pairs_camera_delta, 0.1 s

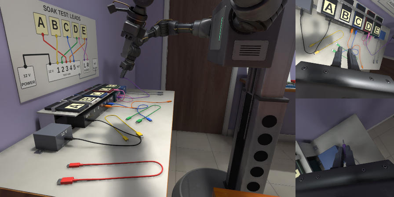R -190 -167 1243, -45 75 48, 48 -24 84, 8. L -85 -174 637, -35 73 58, 16 -56 81, 16. Base. Camera 321, 2 -96 -29

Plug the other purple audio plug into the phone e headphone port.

R: position x=+18 y=+16 z=-53 rotation rx=-0.1 ry=-6.7 rz=-2.1 grip=-8 | L: position x=+0 y=+0 z=+0 | base forward=+0 left=+0 turn_left=+0.0
